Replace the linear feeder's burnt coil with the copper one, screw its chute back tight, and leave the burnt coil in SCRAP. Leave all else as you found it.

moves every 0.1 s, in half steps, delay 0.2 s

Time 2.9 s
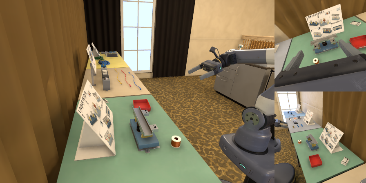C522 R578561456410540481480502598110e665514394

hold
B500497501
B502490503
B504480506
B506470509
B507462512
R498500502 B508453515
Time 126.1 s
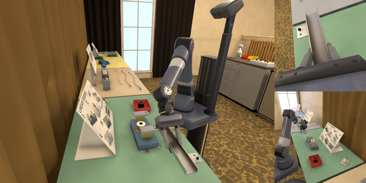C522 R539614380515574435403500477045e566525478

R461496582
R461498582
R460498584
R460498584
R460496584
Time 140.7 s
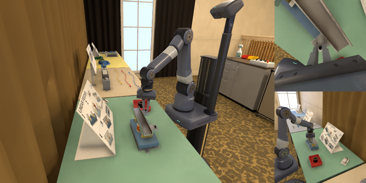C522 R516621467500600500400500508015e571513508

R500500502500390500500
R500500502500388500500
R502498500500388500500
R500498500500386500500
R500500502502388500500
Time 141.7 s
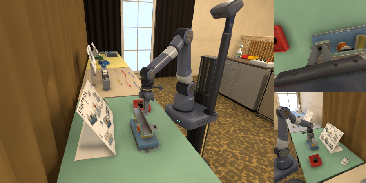C522 R516621467500600500543500410015e571513508

R500500500502386500500
R500500500500390500500
R500500502500388500500
R502498502500388500500
R502498502500386500500
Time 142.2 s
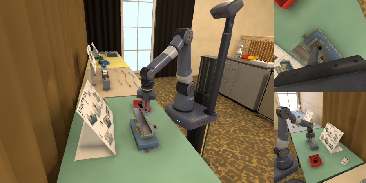C522 R516621467500600500600500492015e571513508

R500500502502388500500
R500500502502388500500
R500498500500388500500
R500498502500388500500
R500500502500388500500
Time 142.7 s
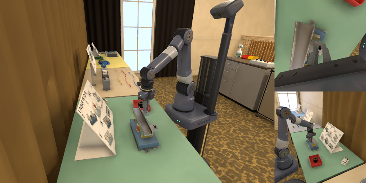C522 R516621467500600500557500582015e571513508

R500500502500388500500
R500500502500394500500
R500500500500434500500
hold
hold
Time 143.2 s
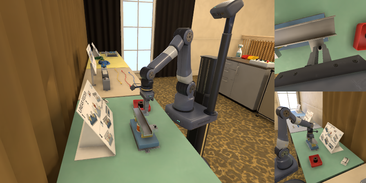C522 R516621467500600500463500593015e571513508

R502498502500500500500
hold
R500500502500508500485
R500500502500548500500
R500500502500588500500
R500498502498606500500
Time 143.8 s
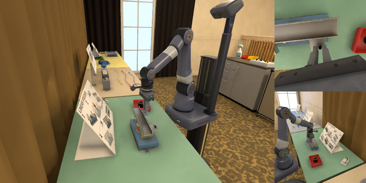C522 R516621467500600500461500592014e571513508

R500498502498612500500
R500498502500614500500
R500498504500614500500
R500498504500610500500
R500498504500612500500
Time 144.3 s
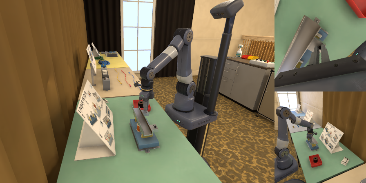C522 R516621467500600500552500585009e571513508

R500498504500610500500
R502498504500614500500
R502498504500610500500
R502498504500610500500
R502498504500612498500
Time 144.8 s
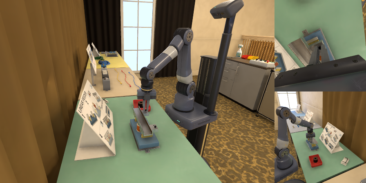C522 R516621467500600500600500498009e571513508

R502498504500614498500
R502498504500612500500
R502498504500610500500
R502498502500612498500
R504498502500612498500
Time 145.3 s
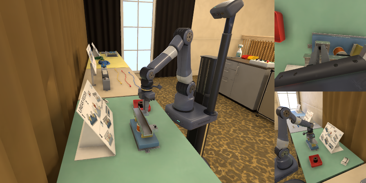C522 R516621467500600500549500413009e571513508

R504498502500612500500
R502498502500610500500
R502498502498612500500
R502498502498610500500
R502498502500612500500
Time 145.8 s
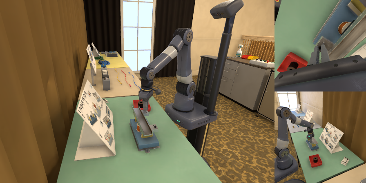C522 R516621467500600500448500415009e571513507

R502498502500612500500
R502498500500610500500
R502498500498612500500
R502498500498612500500
R502498500500604500500
